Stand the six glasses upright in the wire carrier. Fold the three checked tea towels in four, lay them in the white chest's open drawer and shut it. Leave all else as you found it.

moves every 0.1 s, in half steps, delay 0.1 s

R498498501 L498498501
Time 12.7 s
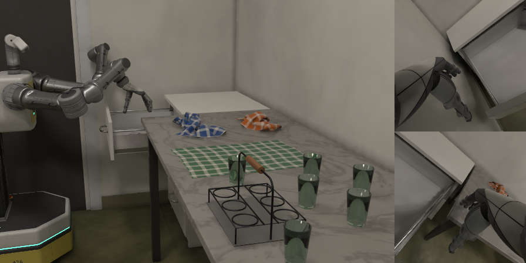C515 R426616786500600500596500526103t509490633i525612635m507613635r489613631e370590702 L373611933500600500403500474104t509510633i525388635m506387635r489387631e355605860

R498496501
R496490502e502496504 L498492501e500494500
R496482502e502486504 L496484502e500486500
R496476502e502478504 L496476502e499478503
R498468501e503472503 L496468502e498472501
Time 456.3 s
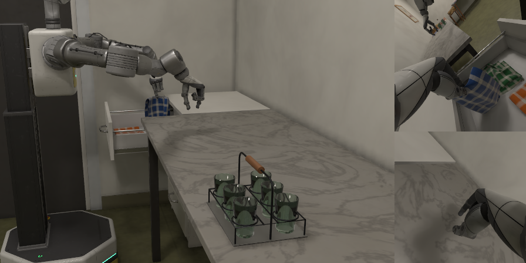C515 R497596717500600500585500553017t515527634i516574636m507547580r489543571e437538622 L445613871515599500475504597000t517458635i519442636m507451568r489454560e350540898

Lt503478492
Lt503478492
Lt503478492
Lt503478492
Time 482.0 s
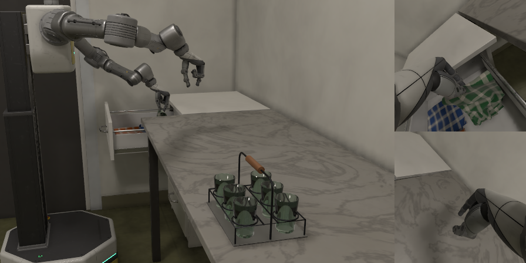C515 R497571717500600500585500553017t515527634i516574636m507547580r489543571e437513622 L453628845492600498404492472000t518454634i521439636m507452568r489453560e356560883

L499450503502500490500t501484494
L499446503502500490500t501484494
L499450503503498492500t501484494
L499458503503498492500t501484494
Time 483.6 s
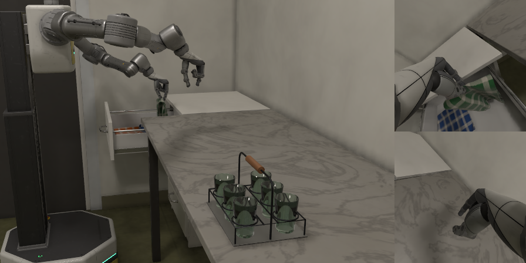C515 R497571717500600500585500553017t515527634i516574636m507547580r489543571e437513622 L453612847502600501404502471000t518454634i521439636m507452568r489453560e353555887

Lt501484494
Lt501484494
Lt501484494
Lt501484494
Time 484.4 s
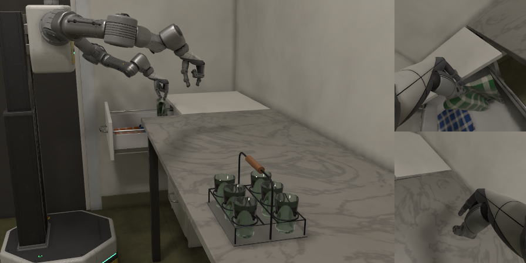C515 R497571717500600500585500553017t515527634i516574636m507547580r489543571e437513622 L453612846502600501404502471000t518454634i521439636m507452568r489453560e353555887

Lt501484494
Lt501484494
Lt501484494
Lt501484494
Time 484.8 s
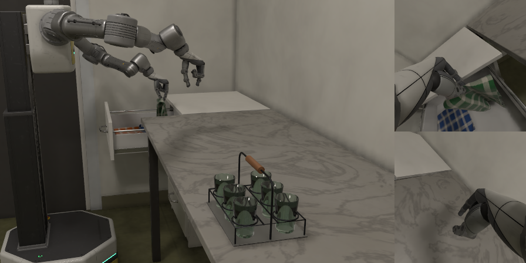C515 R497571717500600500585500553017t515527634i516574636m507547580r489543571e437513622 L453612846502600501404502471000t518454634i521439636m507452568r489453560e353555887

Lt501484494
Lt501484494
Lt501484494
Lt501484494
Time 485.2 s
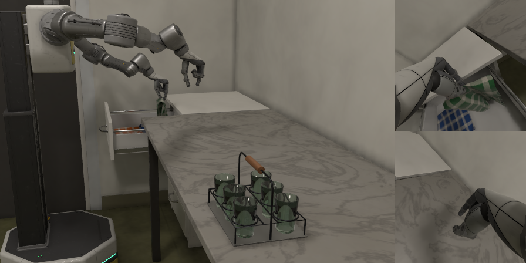C515 R497571717500600500585500553017t515527634i516574636m507547580r489543571e437513622 L453612846502600501404502471000t518454634i521439636m507452568r489453560e353555887

Lt501484494
Lt501484494
Lt501484494
Lt501484494
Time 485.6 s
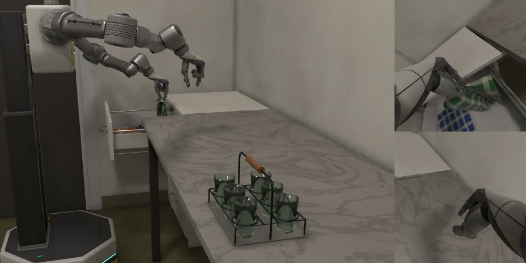C515 R497571717500600500585500553017t515527634i516574636m507547580r489543571e437513622 L453612846502600501404502471000t518454634i521439636m507452568r489453560e353555887

Lt501484494
Lt501484494
Lt501484494
Lt501484494
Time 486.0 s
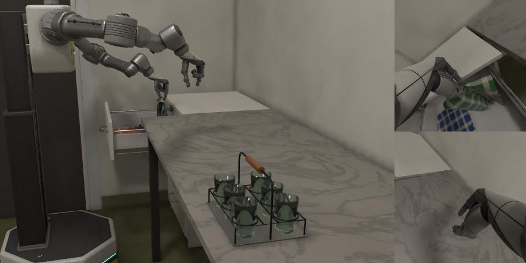C515 R497571717500600500585500553017t515527634i516574636m507547580r489543571e437513622 L453612846502600501404502471000t518454634i521439636m507452568r489453560e353555887

Lt501484494
Lt501484494
Lt501484494
Lt501484494
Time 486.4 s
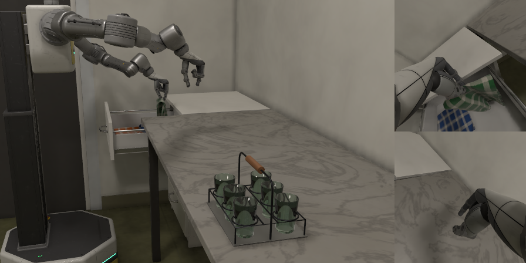C515 R497571717500600500585500553017t515527634i516574636m507547580r489543571e437513622 L453612846502600501404502471000t518454634i521439636m507452568r489453560e353555887

Lt501484494
Lt501484494
L493498499t501484494
L481498495500502500500t501484494e492492506
L464500492t501484494
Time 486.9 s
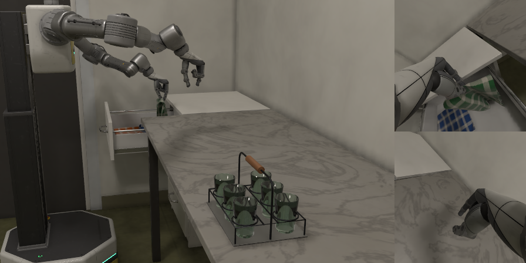C515 R497571717500600500585500553017t515527634i516574636m507547580r489543571e437513622 L453612846502600501404502471000t518454634i521439636m507452568r489453560e352555887

L447500488499502503500t501484494
L439500485499502503500t501484494
L437500486499502503500t501484494
L437502486499504503500t501484494
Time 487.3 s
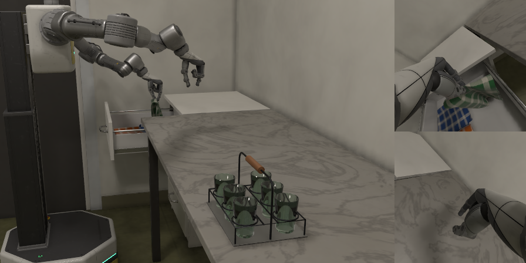C515 R497571717500600500585500553017t515527634i516574636m507547580r489543571e437512622 L443613844501600500404501473000t518454634i521439636m507452568r489453560e346554889

L437502486498504505500t501484494e465486509
L436502484t501484494e467484510
L435502485500502504500t501484494e466488506
L437502486t501484494e463492505
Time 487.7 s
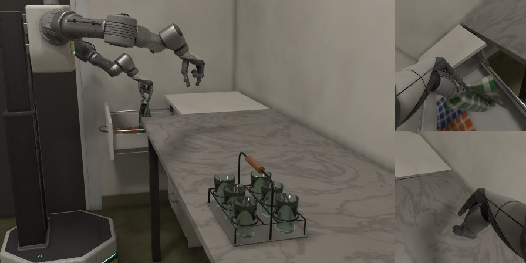C515 R497571717500600500585500553017t515527634i516574636m507547580r489543571e437512622 L430613841499600500403499475000t518454634i521439636m507452568r489453560e337551890

L437504486498500505500t501484494
L437504486t501484494
L442504486t501484494
L450504489500502504500t501484494
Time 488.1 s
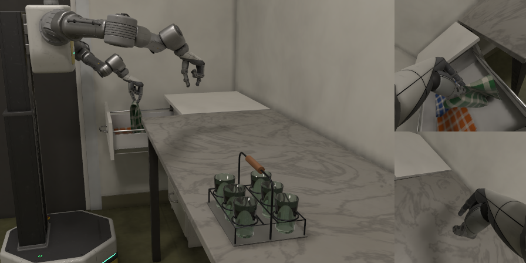C515 R497571717500600500585500553017t515527634i516574636m507547580r489543571e437513623 L418614838497600499403497475000t518454634i521439636m507452568r489453560e328550891

L459504492t501484494
L471502493499500503500t501484494
L485500496t501484494
Lt501484494
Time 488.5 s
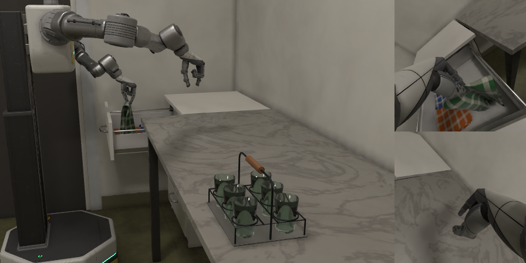C515 R497571717500600500585500553017t515527634i516574636m507547580r489543571e437513623 L408615836495600499403495476000t518454634i521439636m507452568r489453560e322549891

Lt501484494
Lt501484494
Lt501484494
Lt501484494
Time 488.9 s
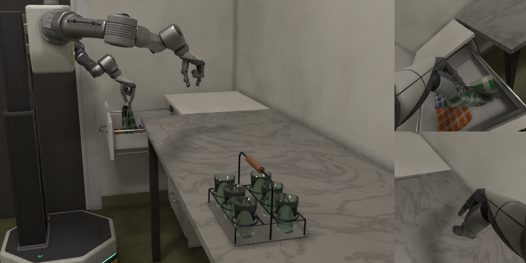C515 R497571717500600500585500553017t515527634i516574636m507547580r489543571e437513623 L408615835495600498403494476000t518454634i521439636m507452568r489453560e322549891

Lt501484494
Lt501484494
Lt501484494
Lt501484494
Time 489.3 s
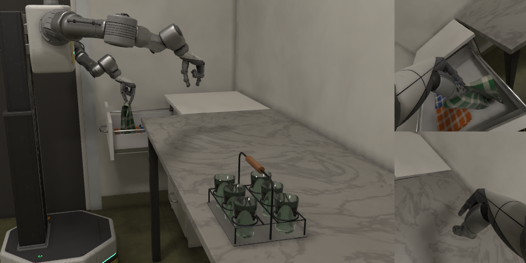C515 R497571717500600500585500553017t515527634i516574636m507547580r489543571e437513623 L408615835494600498403494476000t518454634i521439636m507452568r489453560e322549891

Lt501484494
Lt501484494
Lt501484494
Lt501484494
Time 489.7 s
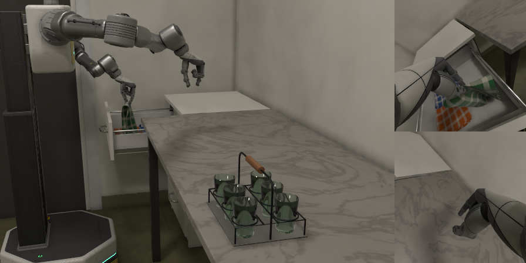C515 R497571717500600500585500553017t515527634i516574636m507547580r489543571e437513623 L408615835494600498403494476000t518454634i521439636m507452568r489453560e322549891

Lt501484494
Lt501484494
Lt501484494
Lt501484494
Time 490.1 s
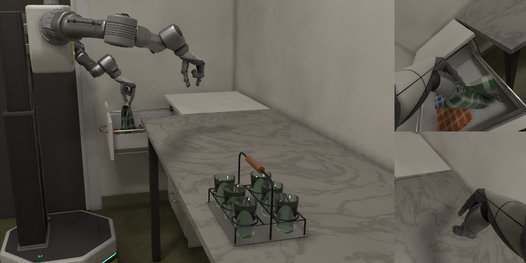C515 R497571717500600500585500553017t515527634i516574636m507547580r489543571e437513623 L408615835494600498403494476000t518454634i521439636m507452568r489453560e322549891

Lt501484494
Lt501484494
Lt501484494
Lt501484494
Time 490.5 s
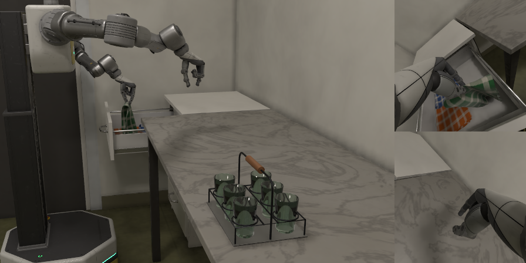C515 R497571717500600500585500553017t515527634i516574636m507547580r489543571e437513623 L408615835494600498403494476000t518454634i521439636m507452568r489453560e322549891

Lt501484494
Lt501484494
Lt501484494
Lt501484494
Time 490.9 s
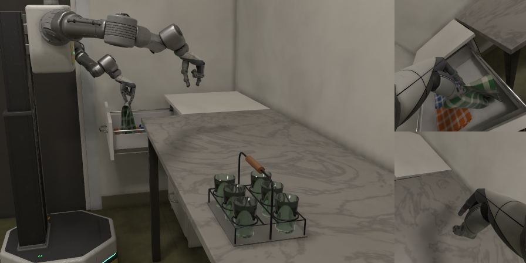C515 R497571717500600500585500553017t515527634i516574636m507547580r489543571e437513623 L408615835494600498403494476000t518454634i521439636m507452568r489453560e322549891

Lt501484494
Lt501484494
Lt501484494
Lt501484494
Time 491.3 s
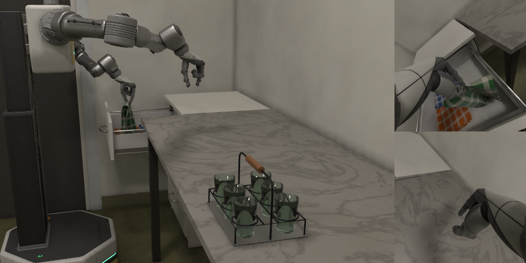C515 R497571717500600500585500553017t515527634i516574636m507547580r489543571e437513623 L408615835494600498403494476000t518454634i521439636m507452568r489453560e322549891

L500504500t501484494
L502512499501500502500t501484494
L507522501500500504500t501484494
L517528504500500504500t501484494
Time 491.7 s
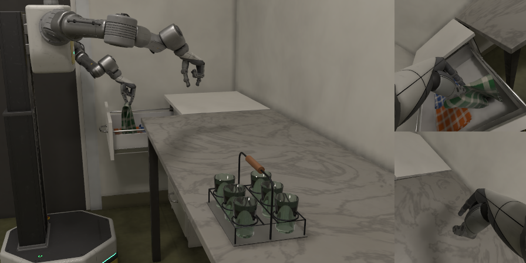C515 R497571717500600500585500553017t515527634i516574636m507547580r489543571e437513623 L408616836494600498403494475000t518454634i521439636m507452568r489453560e323549891

L524528505500500504500t501484494
L529524507498500505500t501484494
L531522506498500505500t501484494e534508498
L532520508t501484494e536508497
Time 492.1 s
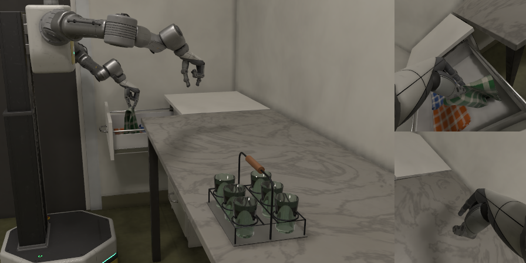C515 R497571717500600500585500553017t515527634i516574636m507547580r489543571e437513623 L413623837490599498404489476000t518454634i521439636m507452568r489453560e327553889

L532520508500500504500t501484494e533512495
L534520507t501484494e532514493
L534518507499500503500t501484494
L531520506499500503500t501484494
